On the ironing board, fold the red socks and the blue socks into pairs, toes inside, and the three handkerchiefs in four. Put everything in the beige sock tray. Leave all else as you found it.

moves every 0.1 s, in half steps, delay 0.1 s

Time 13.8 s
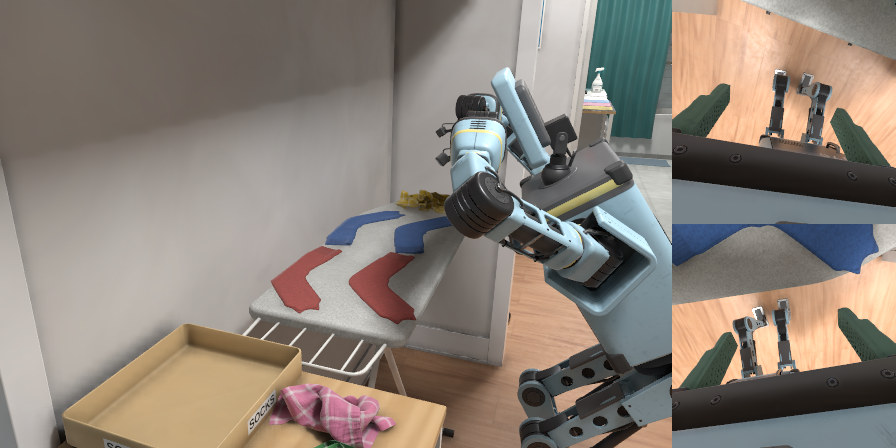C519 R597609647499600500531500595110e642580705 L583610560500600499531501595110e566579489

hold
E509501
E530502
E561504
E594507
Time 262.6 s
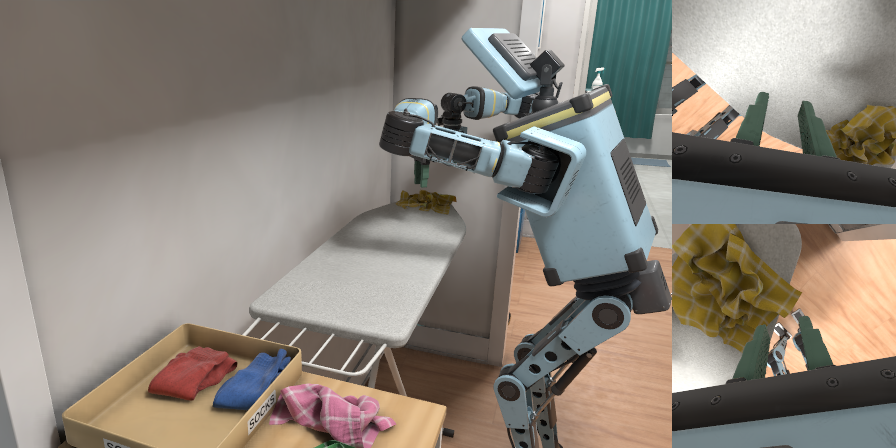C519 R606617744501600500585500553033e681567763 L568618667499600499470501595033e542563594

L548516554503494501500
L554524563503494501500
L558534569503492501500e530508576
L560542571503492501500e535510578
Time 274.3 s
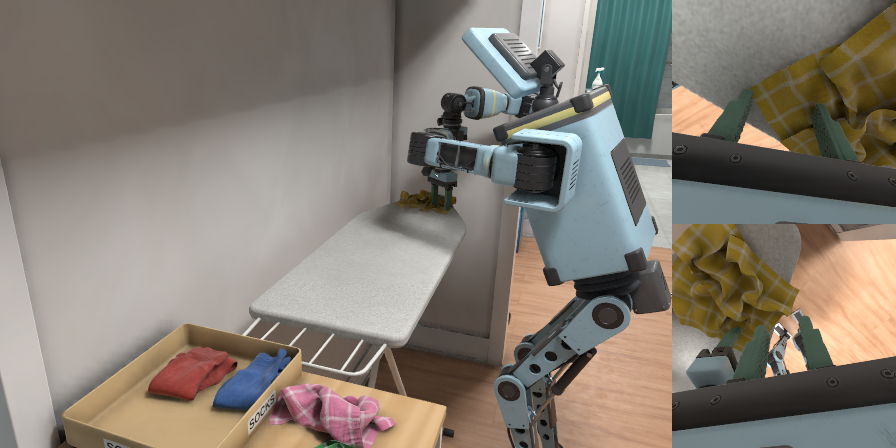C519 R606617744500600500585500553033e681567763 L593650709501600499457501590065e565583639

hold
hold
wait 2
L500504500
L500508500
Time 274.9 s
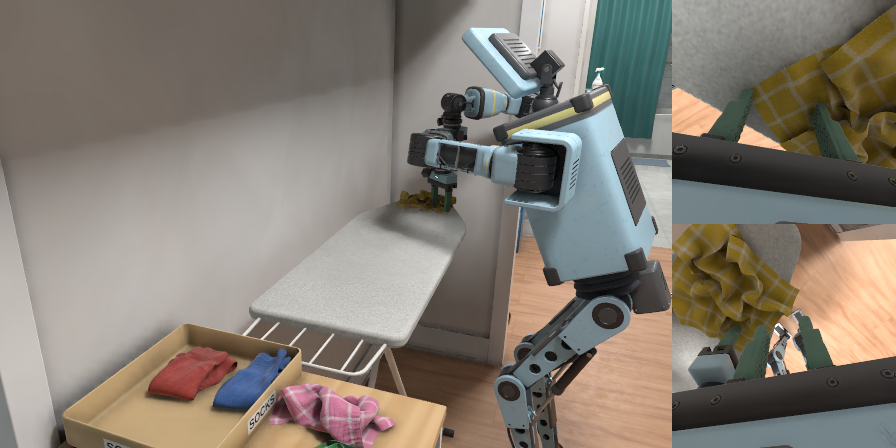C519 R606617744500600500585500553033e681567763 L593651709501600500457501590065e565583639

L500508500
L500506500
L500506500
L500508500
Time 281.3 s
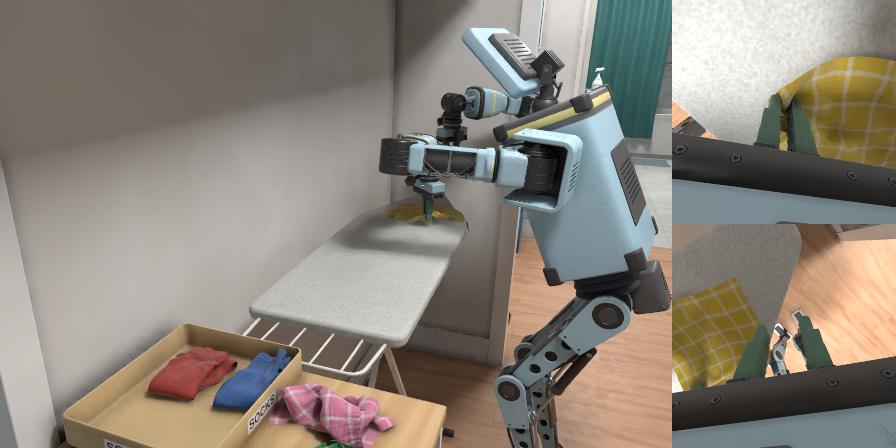C519 R606617744500600500585500553033e681567763 L574647669500600501459499591009e541579600

hold
L499500498
L489500498500506500500e499492496
L478500496500512500500
L466498492500518500500
L454500490500526500500
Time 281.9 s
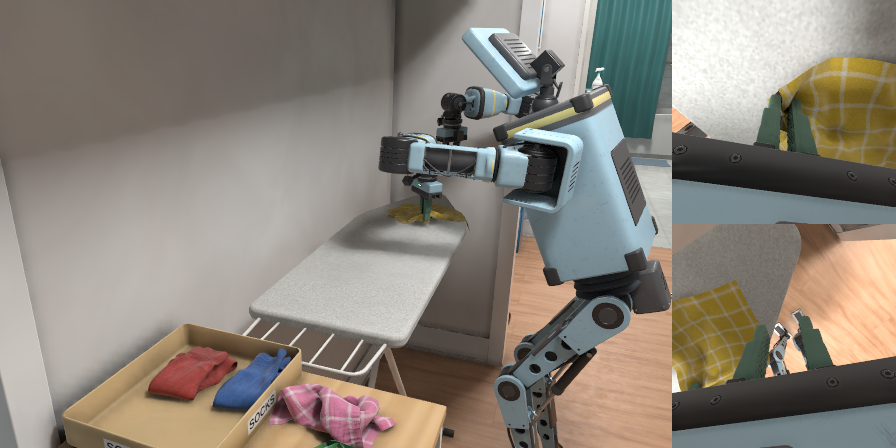C519 R606617744500600500585500553033e681567763 L572647668500600501464499593009e541578598

L442498486500532500500
L437498485498536501500
L439500485499534503500
L449500488499528503500
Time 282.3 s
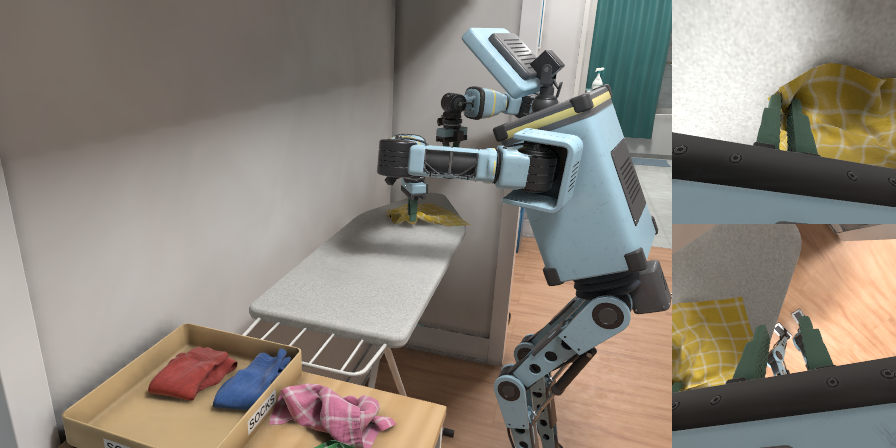C519 R606617744500600500585500553033e681567763 L560647665500600500486500599009e539579592

L461498492500522500500
L472498495500516500500
L486500497
hold
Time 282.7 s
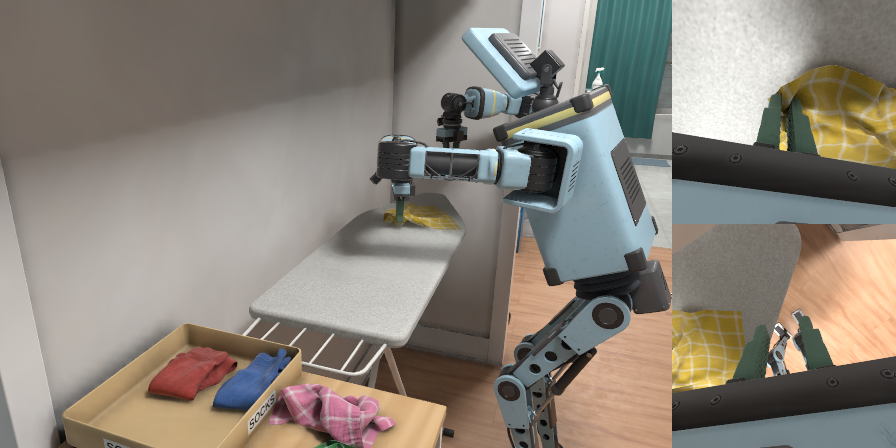C519 R606617744500600500585500553033e681567763 L551646663500600500503500600009e538580588

L500500500500500500500
hold
hold
L500500500500500500522
hold
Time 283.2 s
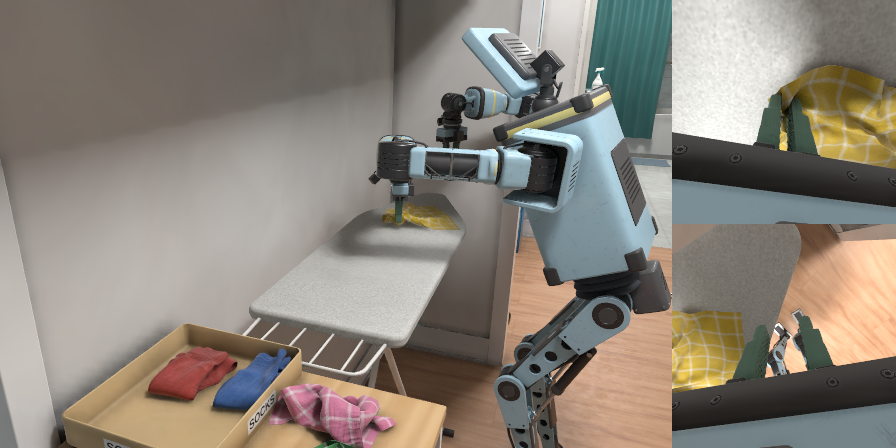C519 R606617744500600500585500553033e681567763 L550646663500600500505500600008e538580588

hold
hold
L500500500500500500519
L500498500
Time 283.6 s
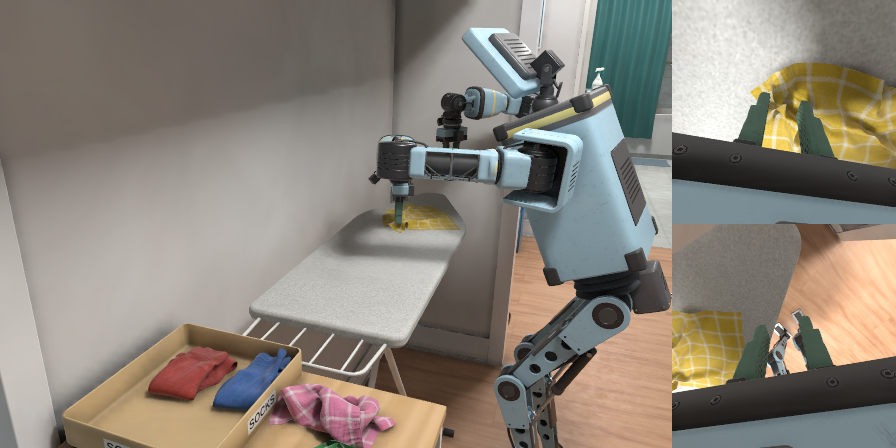C519 R606617744500600500585500553033e681567763 L550646663500600500505500600030e538580588

R500500500500500500504 L500496500
L500488500500502500500
R499500498500502500500 L500482500500506500500
R494502494500504500500 L502476499500510500500e502478499
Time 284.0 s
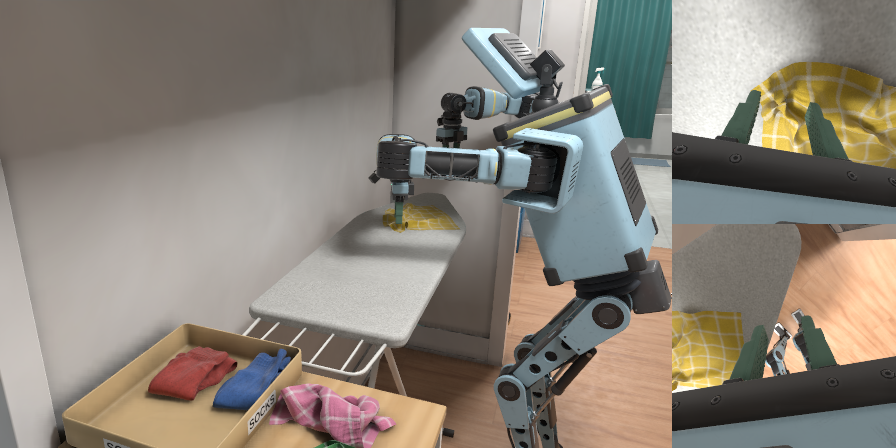C519 R606617744501600500585500553037e681567763 L550645663500600500506500600050e538579588

R489506491500504500505 L506470498499510498500e502478499
R484508487500504500500 L506462498500512500500
R479510483500506500503 L508464497500514500505
R476510482501506502500 L509470496500518500500
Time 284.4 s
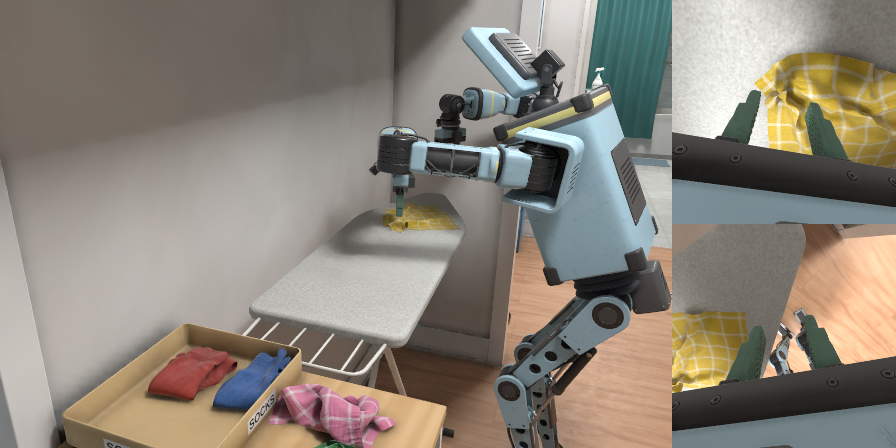C519 R604618742501600500587499550042e678567762 L551639663500600500514500599050e539575587

R479510483500506500500 L512480497500520500500
R480510485500506500500 L514490496500520500500
R480510485500506500500 L515498497498524501500
R480510485500506500500 L518500498498526501500
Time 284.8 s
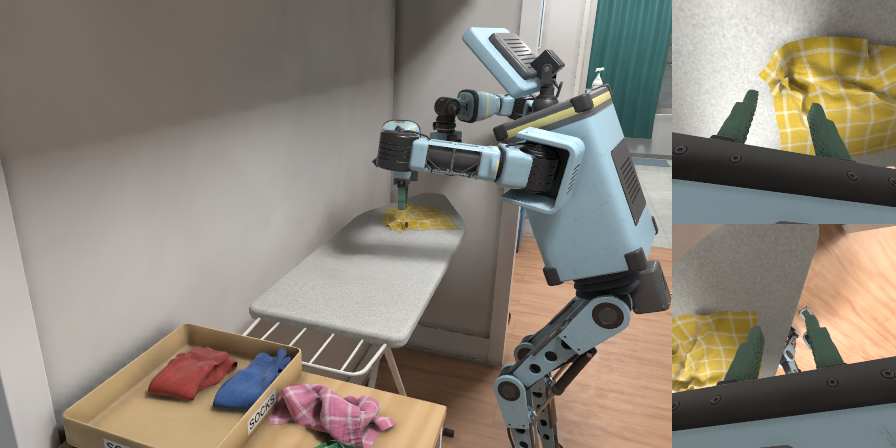C519 R599620738500600500589500546045e673567761 L554634662500600500528500596055e539573586

R479512483498506501503 L523498499500528500500
R479512483498506501500 L526498499500532500500
R480510485500506500500 L529500500500532500500e501496504
R478510486500508500500 L532500500500534500500e502494511
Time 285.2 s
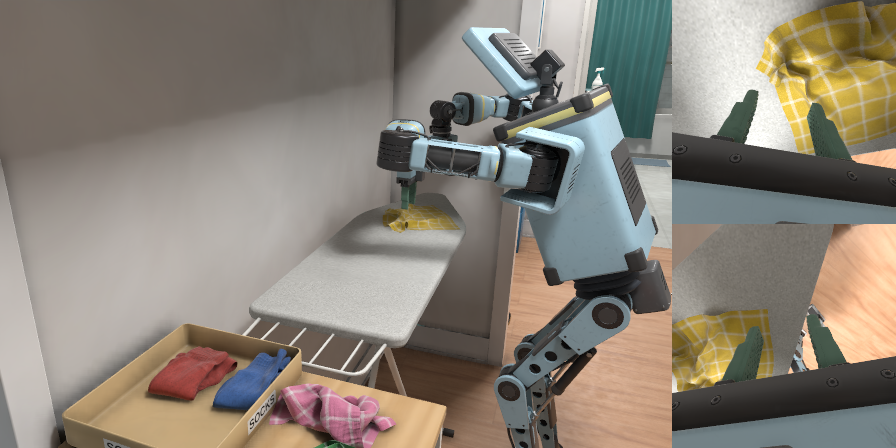C519 R594623735500600500591500542048e667568760 L558633662500600500548500588055e539573587

R478512486500508500500 L534498501500536500500e502494511
R480512485500508500500 L537498504500536500500
R480514485500508500504 L537498504500536500500
R481516486500508500500 L538500503499536498500
